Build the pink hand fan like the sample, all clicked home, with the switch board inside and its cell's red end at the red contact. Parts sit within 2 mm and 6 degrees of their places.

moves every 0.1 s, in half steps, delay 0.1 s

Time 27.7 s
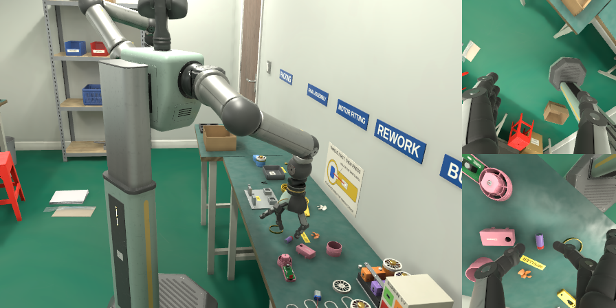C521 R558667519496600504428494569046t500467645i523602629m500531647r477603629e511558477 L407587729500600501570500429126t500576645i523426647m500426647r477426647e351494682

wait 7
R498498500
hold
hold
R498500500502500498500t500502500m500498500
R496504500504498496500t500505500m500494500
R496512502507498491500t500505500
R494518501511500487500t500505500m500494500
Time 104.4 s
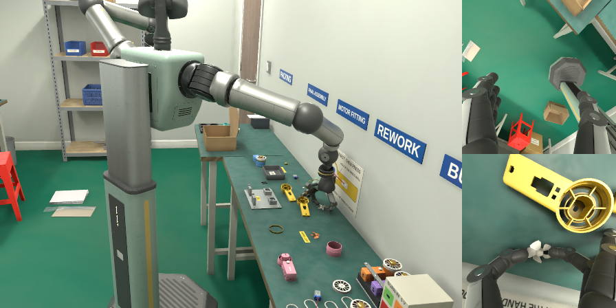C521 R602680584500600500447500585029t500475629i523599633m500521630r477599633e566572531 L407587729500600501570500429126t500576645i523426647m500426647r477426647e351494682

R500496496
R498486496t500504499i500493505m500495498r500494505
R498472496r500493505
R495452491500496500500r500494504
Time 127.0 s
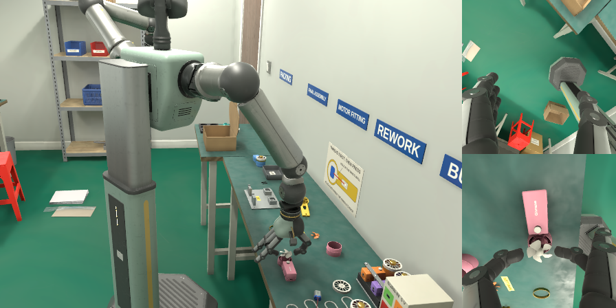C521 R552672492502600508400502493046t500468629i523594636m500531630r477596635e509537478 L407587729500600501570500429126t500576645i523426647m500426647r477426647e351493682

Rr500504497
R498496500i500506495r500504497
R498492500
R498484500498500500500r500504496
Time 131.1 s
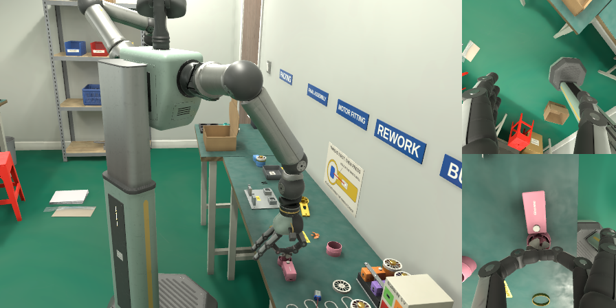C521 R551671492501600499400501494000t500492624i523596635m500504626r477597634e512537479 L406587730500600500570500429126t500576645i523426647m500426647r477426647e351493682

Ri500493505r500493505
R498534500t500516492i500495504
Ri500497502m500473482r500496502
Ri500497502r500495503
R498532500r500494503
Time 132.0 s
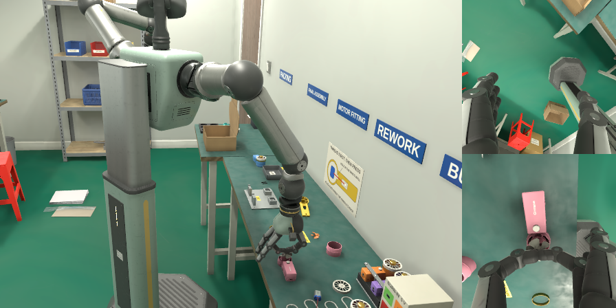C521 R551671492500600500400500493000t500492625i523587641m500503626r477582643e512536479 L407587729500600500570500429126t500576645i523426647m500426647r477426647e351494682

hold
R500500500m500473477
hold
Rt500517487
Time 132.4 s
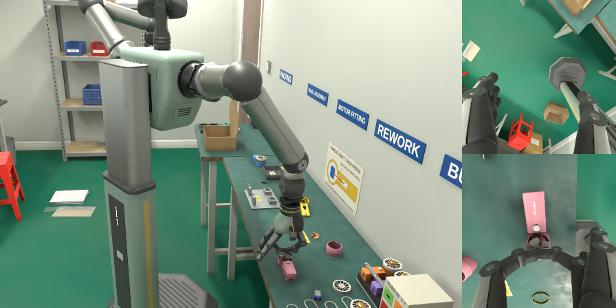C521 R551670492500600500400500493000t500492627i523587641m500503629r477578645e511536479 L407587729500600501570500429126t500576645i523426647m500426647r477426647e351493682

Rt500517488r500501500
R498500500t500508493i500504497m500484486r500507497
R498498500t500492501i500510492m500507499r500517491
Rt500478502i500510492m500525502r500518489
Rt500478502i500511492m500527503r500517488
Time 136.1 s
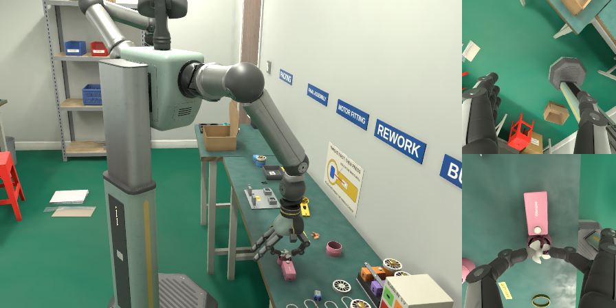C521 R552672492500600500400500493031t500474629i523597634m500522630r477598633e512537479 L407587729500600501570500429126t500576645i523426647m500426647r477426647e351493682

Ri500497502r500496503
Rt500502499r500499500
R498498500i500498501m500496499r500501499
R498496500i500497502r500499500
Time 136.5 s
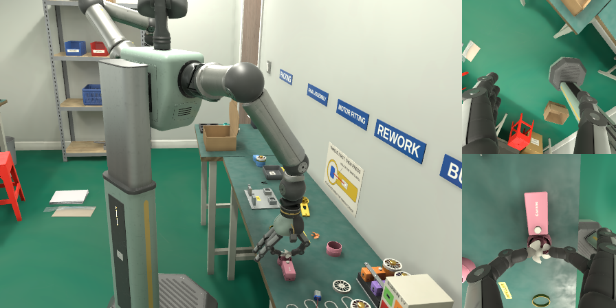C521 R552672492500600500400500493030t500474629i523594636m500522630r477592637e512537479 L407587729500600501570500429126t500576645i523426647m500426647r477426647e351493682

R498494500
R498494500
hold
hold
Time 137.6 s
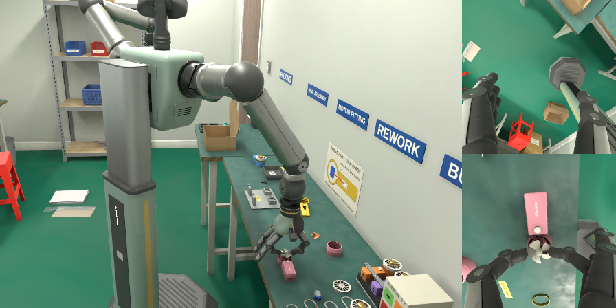C521 R552672492500600500400500493030t500474629i523591638m500521631r477591637e512537479 L407587729500600501570500429126t500576645i523426647m500426647r477426647e351493682

R500500500
hold
hold
Rm500497499r500500501
R498498500t500501500m500499500r500500501
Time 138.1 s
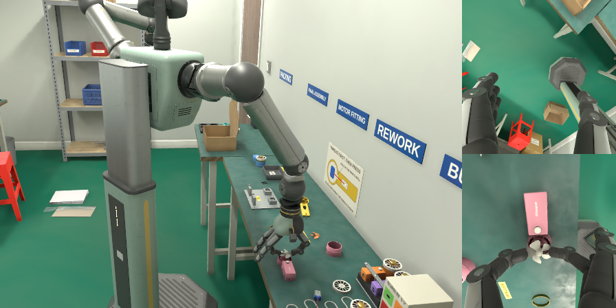C521 R551672492500600500400500493030t500474629i523591638m500522631r477591637e512537479 L407587729500600501570500429126t500576645i523426647m500426647r477426647e351493682

Rt500499500m500501500r500499500
Rr500501499
Rt500498500m500501500r500501499
R500498500t500498500m500501500r500500499
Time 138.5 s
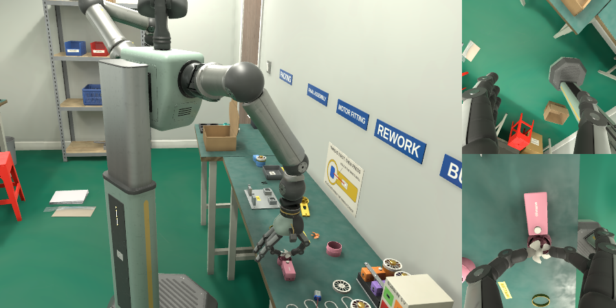C521 R551672492500600500400500493031t500474629i523591638m500522631r477591638e512537479 L407587729500600501570500429126t500576645i523426647m500426647r477426647e351493682

Rt500496500m500504500r500499500
Rt500493500i500504497m500508499r500503498
R498498500t500491504i500508495m500512502r500507495
R498496500t500491507i500509493m500512506r500508495
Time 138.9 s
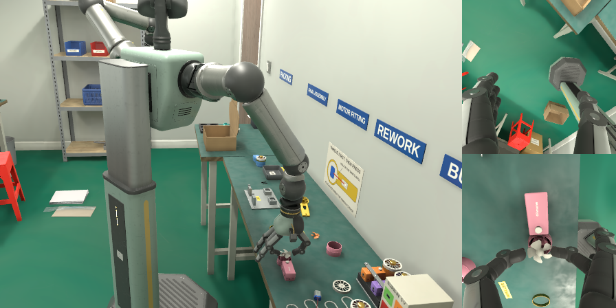C521 R552672492500600500400500493039t500470629i523592638m500526631r477592637e512537479 L407587729500600501570500429126t500576645i523426647m500426647r477426647e351493682

R498488500t500495505i500507494m500507506r500507495
R502480502i500505496r500505496
R521468508
R547458517m500499500
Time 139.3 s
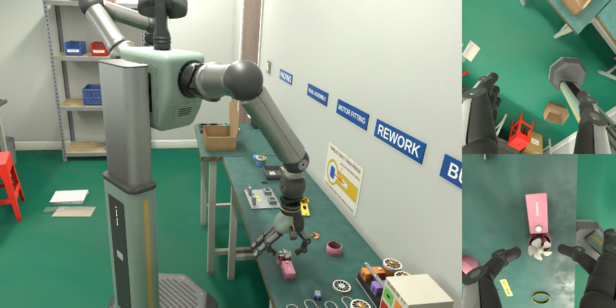C521 R552669492500600500400500493057t500462634i523601630m500537637r477602630e511535479 L407587729500600501570500429126t500576645i523426647m500426647r477426647e351493682

R576464526r500502498e533508509
R601476535500502500500r500503497e555526514
R611488538e570534521
R611496538500502500500t500499500e578536528
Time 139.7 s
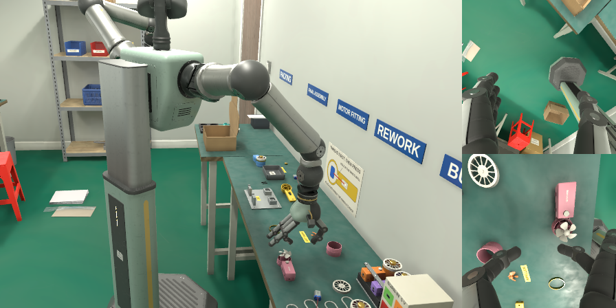C521 R567662497500600500400500494057t500462635i523602629m500537637r477600631e517537481 L407587729500600501570500429126t500576645i523426647m500426647r477426647e351494682

R595504534500502500500e569536529
R581508529
R556512520500502498500
R537512514
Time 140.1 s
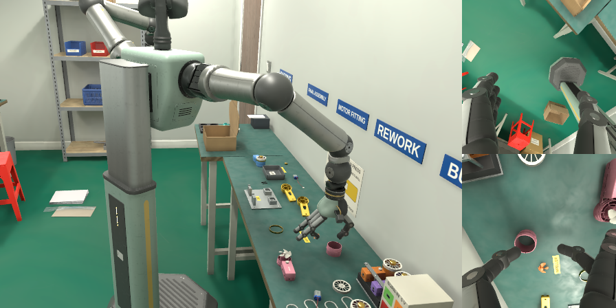C521 R589663505500600500400500495057t500462635i523602629m500537637r477600631e533544488 L407587729500600501570501429126t500576645i523426647m500426647r477426647e351494682

R517510506
R504506500
hold
hold
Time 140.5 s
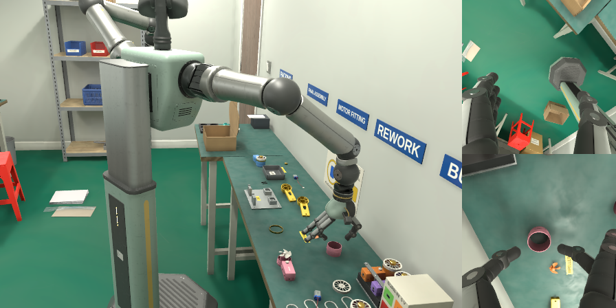C521 R595666507500600500400500496057t500462635i523602629m500537637r477600631e538547491 L407587729500600501570500429126t500576645i523426647m500426647r477426647e351494682

hold
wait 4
R496496500
hold
hold
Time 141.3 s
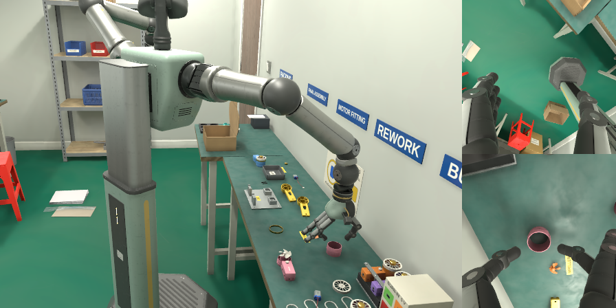C521 R594666507500600500400500496057t500462635i523602629m500537637r477600631e538547491 L407587729500600501570501429126t500576645i523426647m500426647r477426647e351493682

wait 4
R498500500
R498504500
R498512502
R498520504
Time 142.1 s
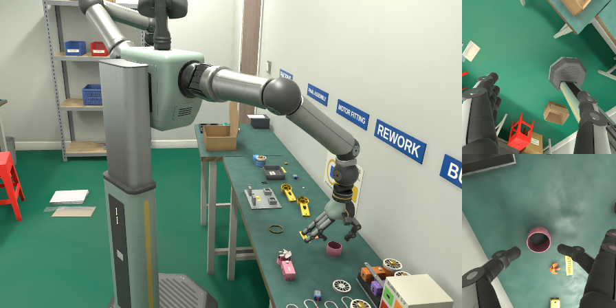C521 R594667507500600500400500496057t500462635i523602629m500537637r477600631e538547491 L407587729500600501570500429126t500576645i523426647m500426647r477426647e351493682

R498526502
R498530500
R498530500
R498524502500500500500
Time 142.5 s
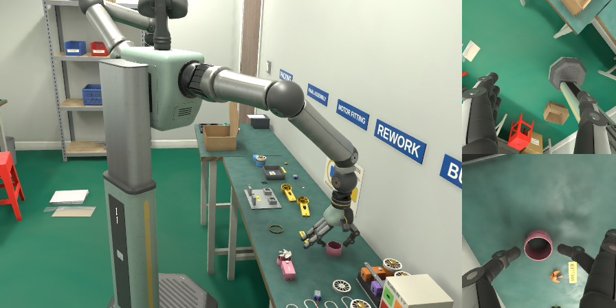C521 R594673507500600500400500496057t500462635i523602629m500537637r477600631e541549493 L407587729500600501570500429126t500576645i523426647m500426647r477426647e351493682

R498514500
R498504498
hold
hold
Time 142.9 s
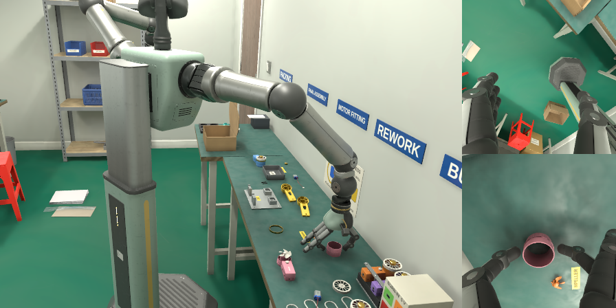C521 R594676507500600500400500496057t500462635i523602629m500537637r477600631e542551494 L407587729500600501570500429126t500576645i523426647m500426647r477426647e351494682

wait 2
Rt500504495m500497495r500502498
Rt500505494m500495494
Rm500495495
Rm500495498r500503497
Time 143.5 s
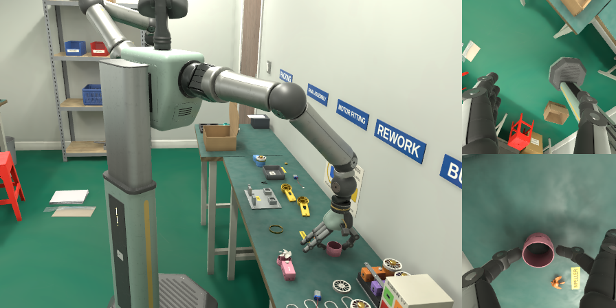C521 R594676507500600500400500496049t500466631i523602629m500532632r477599632e542551494 L407587729500600501570501429126t500576645i523426647m500426647r477426647e351493682

Rt500501499m500496499
Rt500501500m500495500
Rt500501502m500498500
Rm500496498r500503498
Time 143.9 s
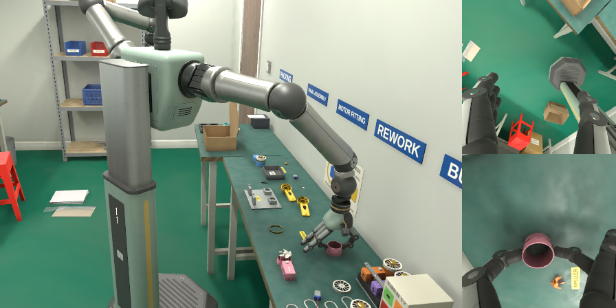C521 R594676507500600500400500496044t500467628i523602629m500528631r477599632e542551494 L407587729500600501570501429126t500576645i523426647m500426647r477426647e351493682

Rt500505501i500496503m500491496r500499500
Rt500507499i500493506m500488495r500496503
Rt500508498r500494505
Rt500508496i500494505m500489496r500494505
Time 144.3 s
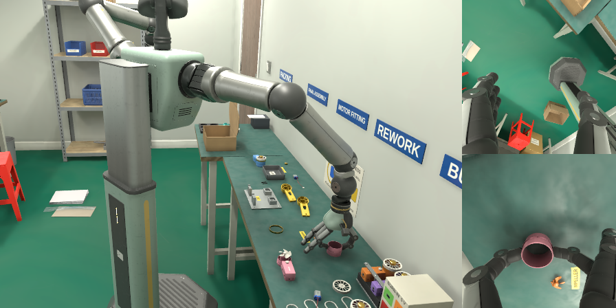C521 R594676508500600500400500496042t500467630i523598633m500527630r477597634e542551494 L407587729500600501570500429126t500576645i523426647m500426647r477426647e351493682

Ri500493505r500493505
Ri500494504r500494504
Ri500496503r500494504
Ri500495503r500494504
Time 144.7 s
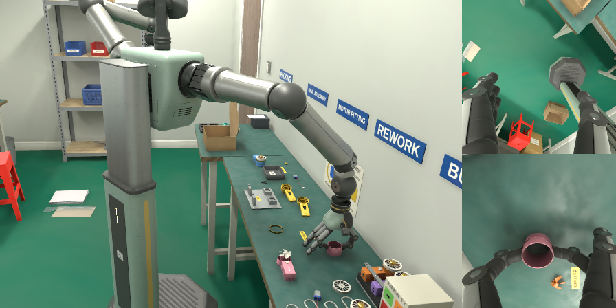C521 R594676507500600500400500496042t500468629i523590639m500527630r477590639e542551494 L407587729500600501570500429126t500576645i523426647m500426647r477426647e351493682

R498496500
R496486500i500498501m500488497
R496470500i500497501
R483456494
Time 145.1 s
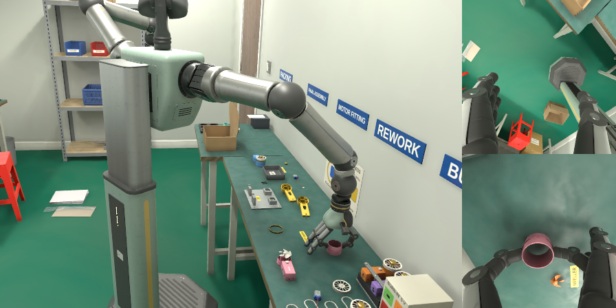C521 R594674508500600500400500496042t500468629i523586641m500527630r477585643e542550494 L407587729500600501570501429126t500576645i523426647m500426647r477426647e351493682

R459450486i500496502r500501499
R432452477i500495502e432462459
R407460468502500498500i500495502r500500499e414458455
R393472463i500496502r500498501e410456460
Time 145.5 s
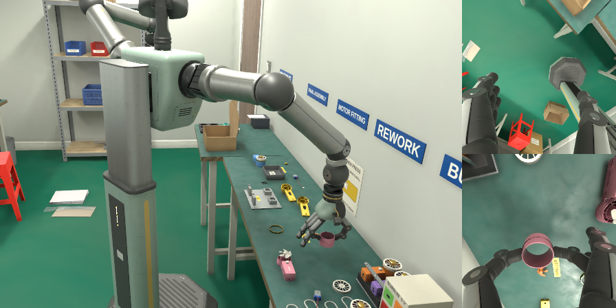C521 R583664504501600500400501496042t500468629i523581644m500527631r477585642e532544487 L407587729500600500570501429126t500576645i523426647m500426647r477426647e351494682

R387482460r500496502e411456469
R397492465502500498500r500495502
R411502471
R428508476i500499500r500497501
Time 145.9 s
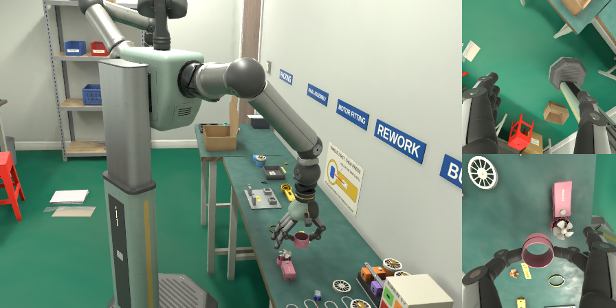C521 R561661495502600501400502496042t500468629i523578645m500527631r477580644e513534480 L407587729500600501570500429126t500576645i523426647m500426647r477426647e351494682

R450510483
R469510489
R488508495
R496504498
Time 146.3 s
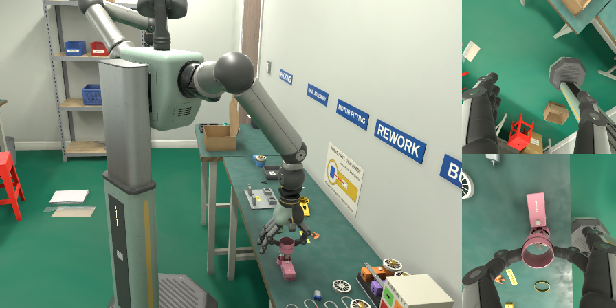C521 R551663492502600502400502496042t500468629i523577645m500527631r477579645e506531479 L407587729500600501570500429126t500576645i523426647m500426647r477426647e351494682

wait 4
R500500500
hold
hold
hold
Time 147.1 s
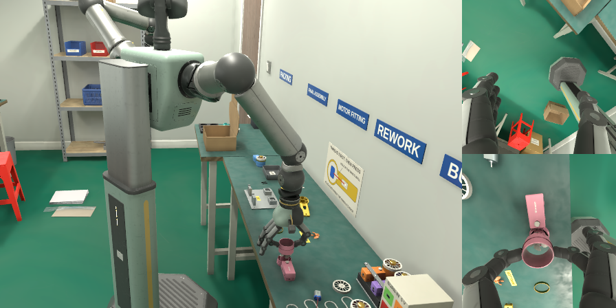C521 R551664492502600502400502496042t500468629i523577645m500527631r477579645e506531479 L407587729500600501570500429126t500576645i523426647m500426647r477426647e351494682

hold
hold
R500500502
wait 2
R500498500
Re492504497
Rt500508496m500489497r500499501
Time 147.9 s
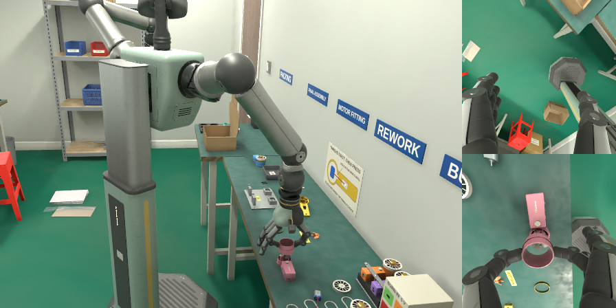C521 R551664492502600502400502496042t500468629i523577645m500527631r477579645e506532479 L407587729500600501570500429126t500576645i523426647m500426647r477426647e351494682

hold
hold
hold
hold
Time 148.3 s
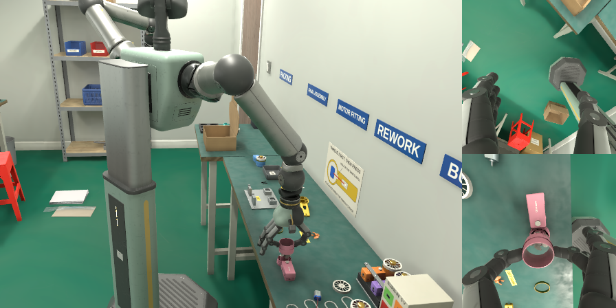C521 R551664492502600502400502496042t500468629i523577645m500527631r477578645e505532478 L407587729500600501570500429126t500576645i523426647m500426647r477426647e351494682

hold
R498500500
R498502500500498502500
R498504500500498504500
R498504500499498506500
R498504502499498506500
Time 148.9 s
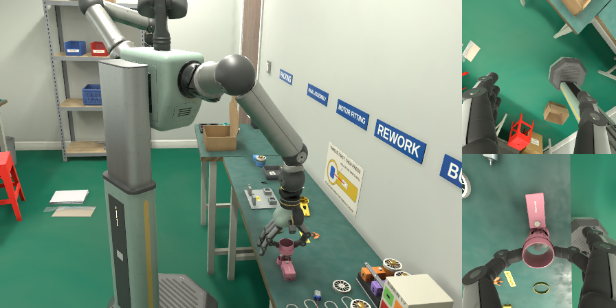C521 R551665492501600502400501495042t500468629i523577645m500527631r477578645e507533478 L407587729500600501570500429126t500576645i523426647m500426647r477426647e351494682

R498502502500498504500
R498502500
R498506500
R498514500
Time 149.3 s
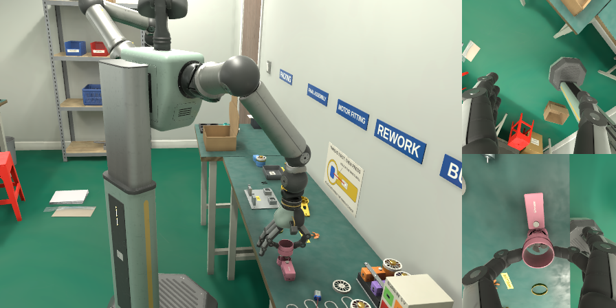C521 R551666492497600501400497494042t500468629i523577645m500527631r477578645e509533479 L407587729500600501570500429126t500576645i523426647m500426647r477426647e351494682

R500522500
R500526500
R500524500
R498516500
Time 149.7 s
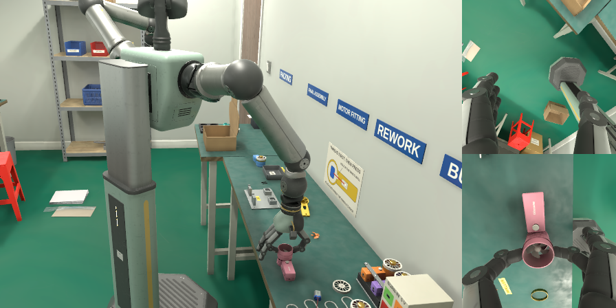C521 R551670492497600501400497494042t500468629i523577645m500527631r477578645e512536479 L407587729500600501570500429126t500576645i523426647m500426647r477426647e351494682

R498508500
hold
hold
hold
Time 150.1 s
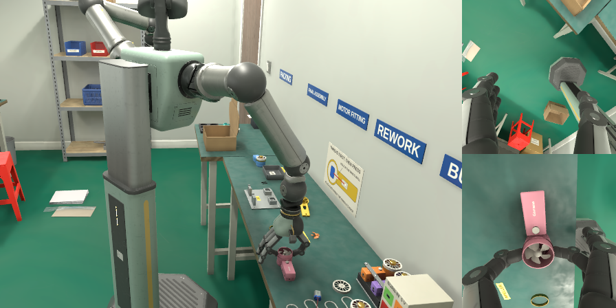C521 R551673492497600501400497494042t500468629i523577645m500527631r477578645e513537479 L407587729500600501570500429126t500576645i523426647m500426647r477426647e351494682

Rt500506498m500491498
R500498500t500502499m500497499
Rt500499500m500500501
Rm500501500
Rt500499500
Rt500499500m500501500
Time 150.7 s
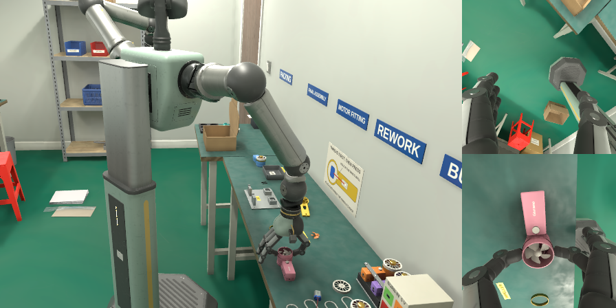C521 R551672492497600501400497494045t500467629i523577645m500529631r477578645e513537479 L407587729500600501570500429126t500576645i523426647m500426647r477426647e351494682

R498498500t500497501m500503500
R498494500t500492506i500508496m500508504r500508496
R498486500t500494507i500514492m500508506r500514492
R498478502t500498504i500514492m500505504r500514492
R499468510i500513492r500513491
